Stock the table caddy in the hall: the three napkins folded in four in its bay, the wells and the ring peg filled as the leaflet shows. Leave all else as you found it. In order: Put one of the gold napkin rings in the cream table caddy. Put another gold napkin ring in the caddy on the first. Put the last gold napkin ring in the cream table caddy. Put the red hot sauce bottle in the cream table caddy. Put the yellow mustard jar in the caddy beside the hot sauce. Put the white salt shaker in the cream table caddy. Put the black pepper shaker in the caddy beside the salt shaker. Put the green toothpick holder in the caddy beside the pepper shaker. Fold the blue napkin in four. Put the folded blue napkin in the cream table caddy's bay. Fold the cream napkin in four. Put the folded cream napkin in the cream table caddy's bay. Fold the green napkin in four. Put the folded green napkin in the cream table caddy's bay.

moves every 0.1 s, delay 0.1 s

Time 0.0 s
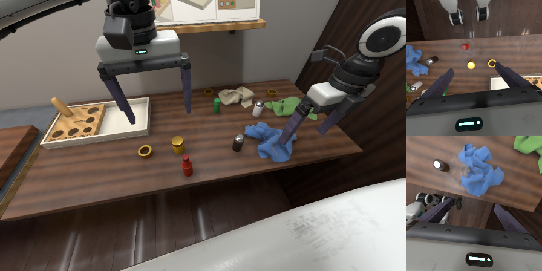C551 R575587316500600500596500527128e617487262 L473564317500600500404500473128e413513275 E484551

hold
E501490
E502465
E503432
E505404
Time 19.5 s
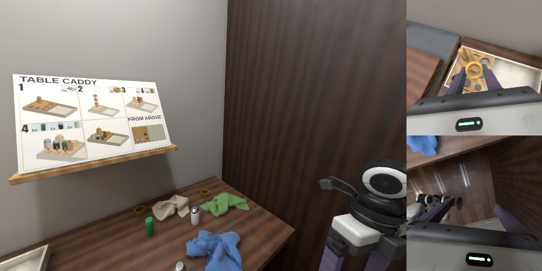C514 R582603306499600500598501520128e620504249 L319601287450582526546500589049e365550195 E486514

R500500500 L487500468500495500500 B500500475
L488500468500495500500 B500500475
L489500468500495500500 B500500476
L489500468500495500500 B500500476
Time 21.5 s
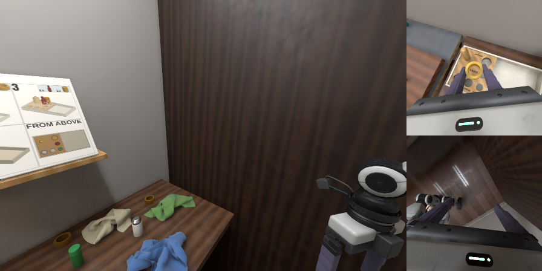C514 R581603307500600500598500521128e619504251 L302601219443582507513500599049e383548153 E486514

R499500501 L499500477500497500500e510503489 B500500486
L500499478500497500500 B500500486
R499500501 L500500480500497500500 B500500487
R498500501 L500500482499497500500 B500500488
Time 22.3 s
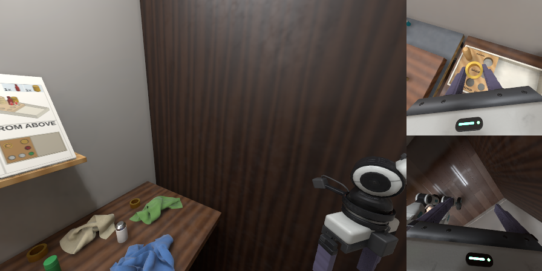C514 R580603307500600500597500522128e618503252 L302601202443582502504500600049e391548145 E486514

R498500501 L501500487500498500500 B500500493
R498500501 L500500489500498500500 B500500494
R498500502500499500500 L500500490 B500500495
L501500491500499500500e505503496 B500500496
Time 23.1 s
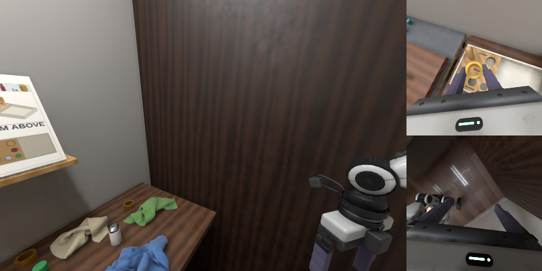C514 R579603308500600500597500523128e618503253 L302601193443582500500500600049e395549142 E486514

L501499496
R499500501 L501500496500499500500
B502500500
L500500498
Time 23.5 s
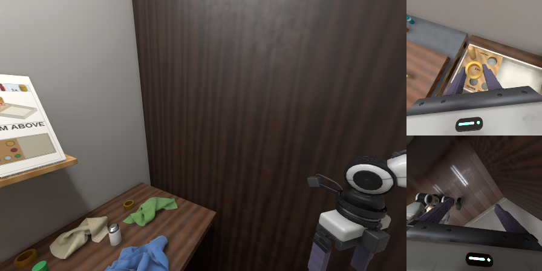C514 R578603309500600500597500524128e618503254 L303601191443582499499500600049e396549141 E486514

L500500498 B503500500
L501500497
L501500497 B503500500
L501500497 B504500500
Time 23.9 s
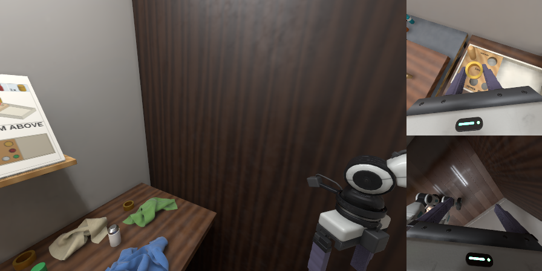C514 R578603309500600500597500524128e618503254 L303601190443582499499500600049e397549140 E486514

L501500497 B504500500
L501500496 B504500500
L501499495 B505500500
L501499495 B505500500
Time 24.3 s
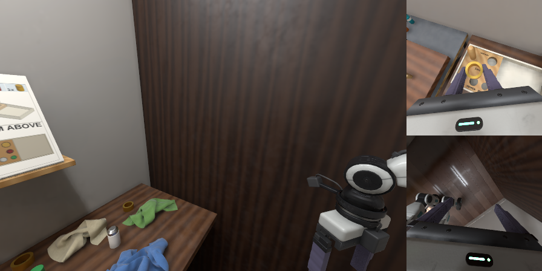C514 R578603309500600500597500524128e618503254 L303601189443582499499500600049e398549139 E486514

L501500496 B505500500
L502500495 B505500500
L502500494 B506500500
L502500494 B506500500
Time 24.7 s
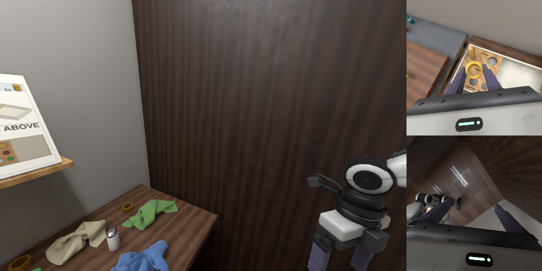C514 R578603309500600500597500524128e618503254 L304601186443582499499500600049e399549138 E486514

L502500494 B507500500
L502500493 B507500500
L501500493 B507500500
L501500493 B507500500
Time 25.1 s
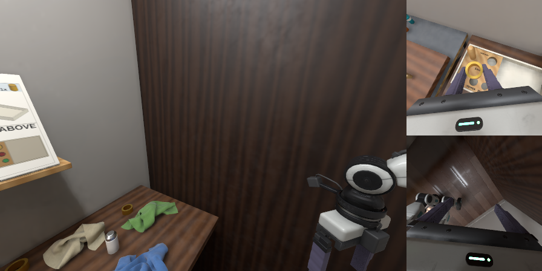C514 R578603309500600500597500524128e618503253 L305601183443582499499500600049e402549137 E486514

L502500493 B507500500
L502500493 B507500500
L502500493 B508500500
L502500492 B508500500
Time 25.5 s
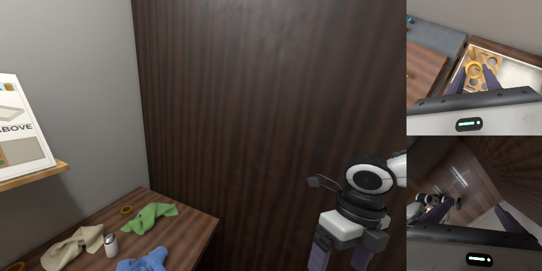C514 R578603309500600500597500524128e618503253 L305601180443582499499500600049e404548136 E486514

L502500493 B508500500
L502499492e505504497 B508500500
L502499492 B508500500
L502500492 B508500500
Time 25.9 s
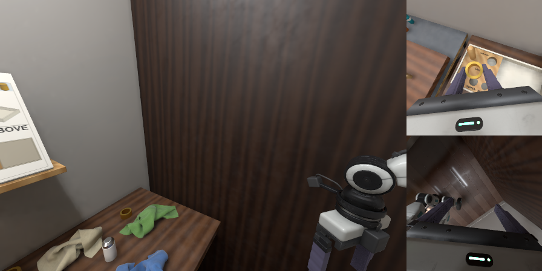C514 R578603309500600500597500524128e618503253 L306600177443582499499500600049e406549134 E486514

L502500492 B508500500
L502500492 B509500500
L502500492 B509500500
L502500492 B508500500
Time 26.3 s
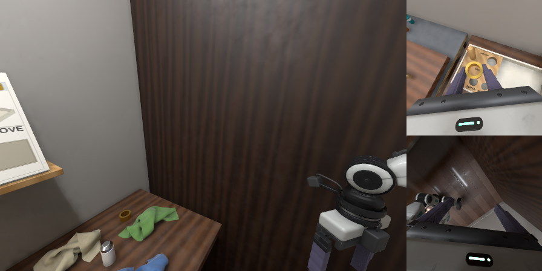C514 R578603309500600500597500524128e618503253 L307600173443582499499500600049e409549133 E486514

L502500492 B508500500
L502500492 B508500500
L502499493e504520499 B508500500
L502499493e502540502 B507500500
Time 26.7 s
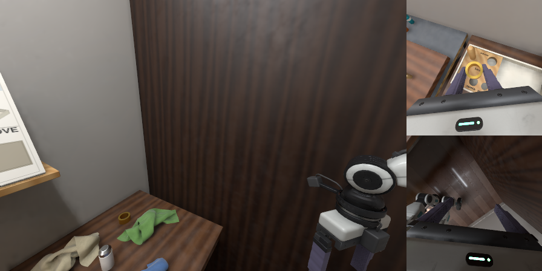C514 R578603309500600500597500524128e618503253 L308600170443582499499500600049e411549132 E486514

L501500492e498546507 B507500500
L501501492e497547511 B507500500
L502500493e498541512 B508500500
L502500494e497531512 B507500500
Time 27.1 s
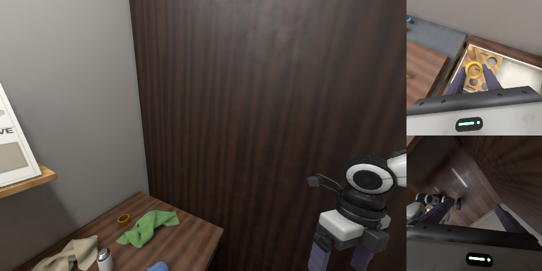C514 R578603309500600500597500524128e618503254 L309600166443582500499500600049e411573137 E486514

L502500494e497524511 B507500500
L502500493e496520511 B506500500
L501500494e497517510 B506500500
L501500495e497514509 B506500500
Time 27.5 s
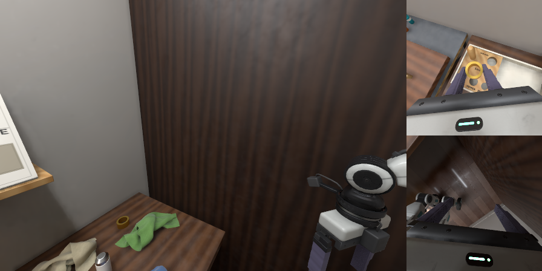C514 R578603309500600500597500524128e618503254 L310600163443582499499500600049e409582141 E486514

L501500495e499512507 B506500500
L501500495e499510506 B505500500
L501500495e498508506 B505500500
L502500495e499507505 B505500500
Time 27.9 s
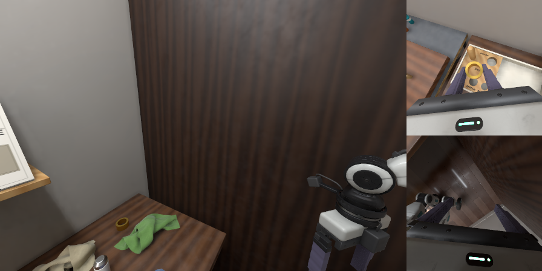C514 R578603309500600500597500524128e618503253 L310600161443582499499500600049e409586143 E486514

L501499496e499506505 B504500500
L501500497e499505504 B504500500
L501500497e499504503 B503500500
L501500497e499504503 B503500500
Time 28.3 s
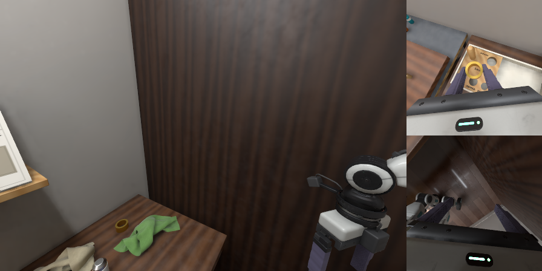C514 R578603309500600500597500524128e618503254 L311601159443582499499500600049e408589146 E486514

L500499497e499503503
L500500498e499502502 B502500500
L501500499e500502501 B502500500
L501500499e500502501
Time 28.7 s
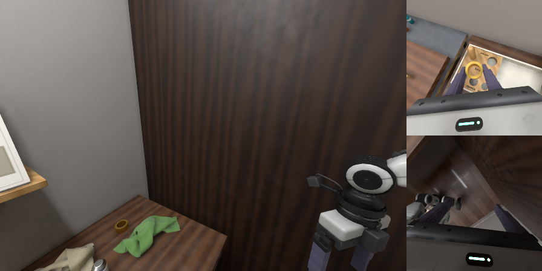C514 R578603309500600500597500524128e618503254 L311600159443582499499500600049e408590147 E486514

B501500500
L500500499
hold
hold
hold
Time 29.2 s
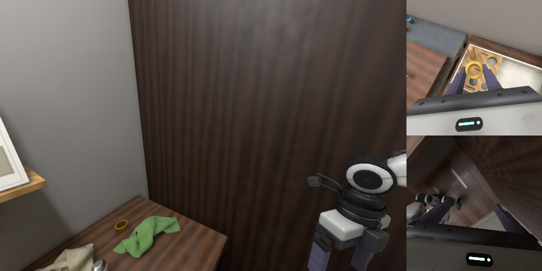C514 R578603309500600500597500524128e618503254 L311600158443582499499500600049e408591147 E486514

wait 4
L495500499500499500500
L488500499500497500500
L479501498500495500500
L471501497500494500500
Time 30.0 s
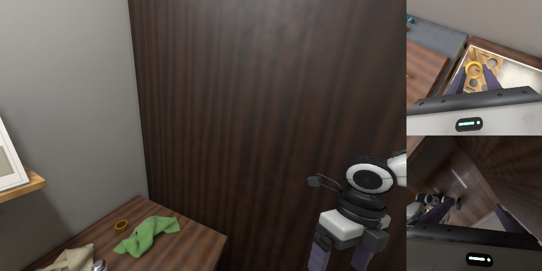C514 R578603309500600500597500524128e618503254 L307600158443582498496500600049e404588148 E486514

L465500497500492501500e475489511
L463502496499492501500e474489514
L468505497499493501500e479490512
L476507497499494501500e486494509
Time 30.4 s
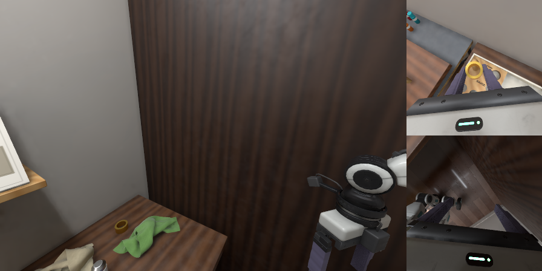C514 R578603309500600500597500524128e618503254 L294601157444583492486500599049e395584152 E486514

L485508498500496501500
L493508500
L498504500
hold
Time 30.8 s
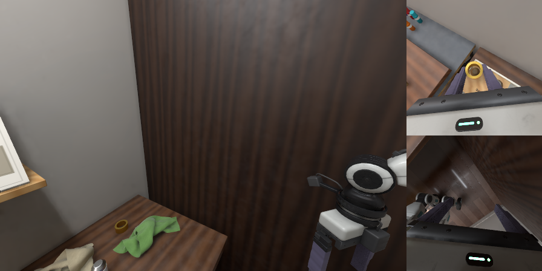C514 R578603309500600500597500524128e618503254 L286605156444582489480500598049e391582155 E486514

L500500500
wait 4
L500500500
L500501500
L500503500
L500504500
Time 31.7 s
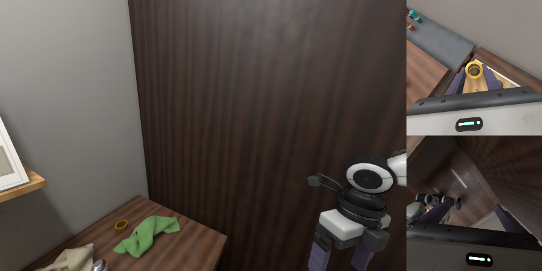C514 R578603309500600500597500524128e618503254 L286605156444582489480500598049e391582155 E486514

L500505500
L500506500
L500506500500499501500
L500505500
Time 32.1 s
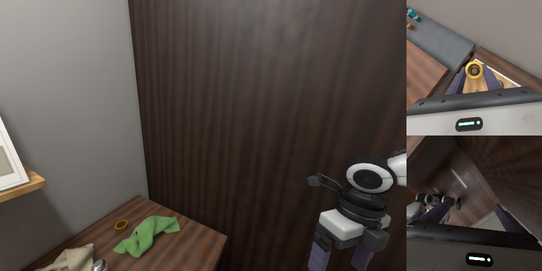C514 R578603309500600500597500524128e618503254 L286607156444582489480500598049e392583155 E486514

L500505500
L500505500
L500506500
L500506500
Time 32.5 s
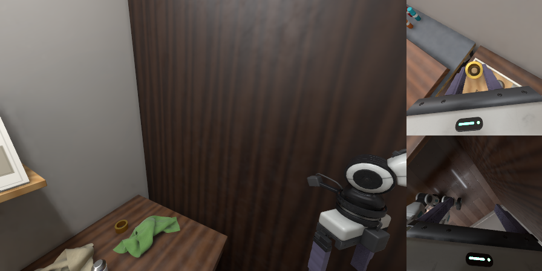C514 R578603309500600500597500524128e618503254 L286610156443582488479500598049e393584155 E486514

L500505500
L500505500
L500506500
L500506500
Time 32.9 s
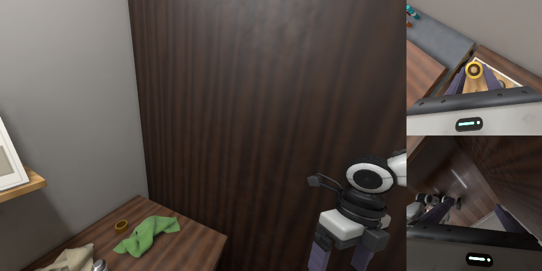C514 R578603309500600500597500524128e618503254 L286613156443582488479500598049e394585155 E486514

L500505500
L500505500
L500505500e501504503
L500505500
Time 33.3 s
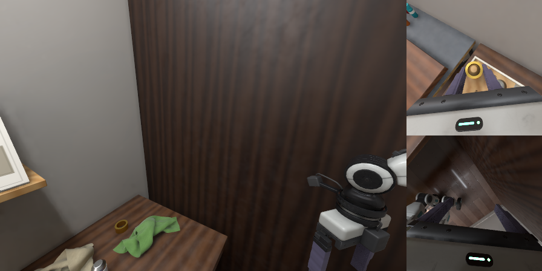C514 R578603309500600500597500524128e618503254 L286615156444582488479500598049e394586154 E486514

L500505501
L500505500
L501506500e502497495
L501506500e503496494
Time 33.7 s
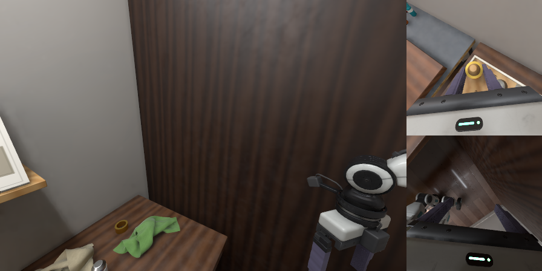C514 R578603309500600500597500524128e618503254 L286618156443582488479500598049e395587155 E486514

L500505500500501500500e502497495
L500505500e501498497
L500505500
L500505500
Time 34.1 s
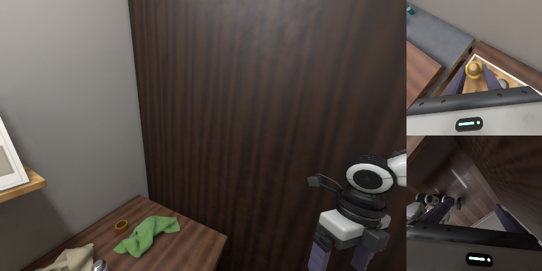C514 R578603309500600500597500524128e618503254 L286620156444582488480500598049e396586153 E486514

L500506500
L500506500
L500505500
L500505500
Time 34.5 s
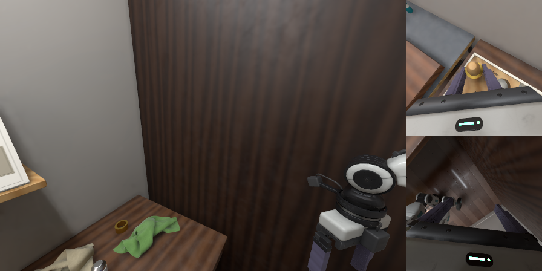C514 R578603309500600500597500524128e618503254 L286623156444582488480500598049e396587153 E486514

L500505500
L500506500
L500506500e501496496
L500505500e501494495
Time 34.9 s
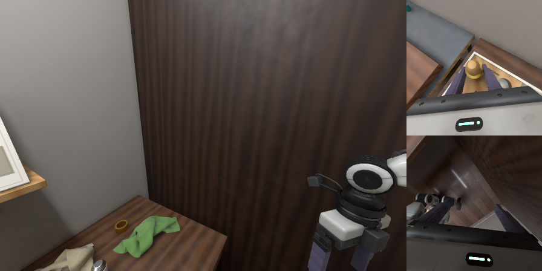C514 R578603309500600500597500524128e618503254 L286625156444582488480500598049e397587152 E486514

L500504500e501497497
L501506500e501500499
L500506500
L500505500
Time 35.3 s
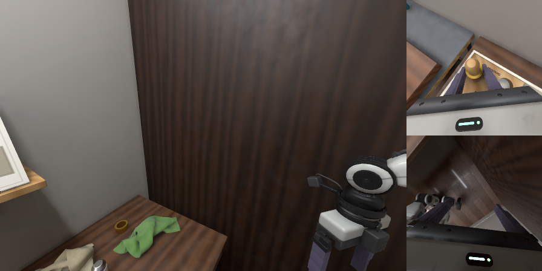C514 R578603309500600500597500524128e618503254 L286628156444582488480500598049e397586152 E486514

L500505500
L500504500
L500504500
hold
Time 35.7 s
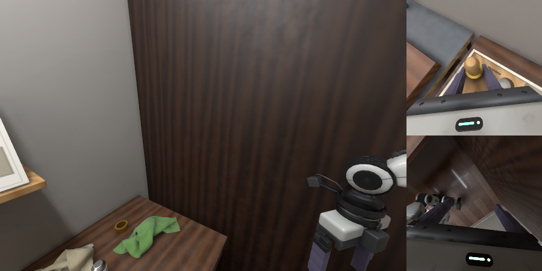C514 R578603309500600500597500524128e618503254 L286629156443582488480500598049e397586152 E486514

hold
L499501500
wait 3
L501502500500500500517
L501504500500500500526
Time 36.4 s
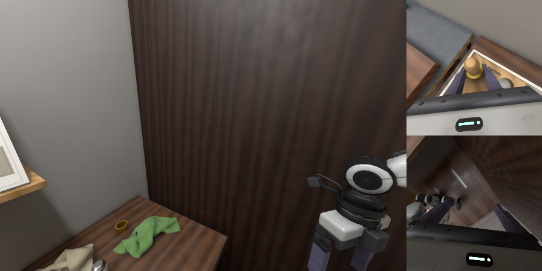C514 R578603309500600500597500524128e618503254 L286629156443582488480500598049e397586152 E486514

hold
hold
L500504501501500499500
hold
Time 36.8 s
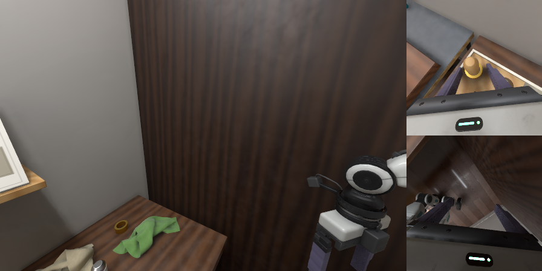C515 R578603309500600500597500524128e618503254 L286629156443582488480500598074e397586152 E486514

hold
L500504498500500499500
hold
hold
hold
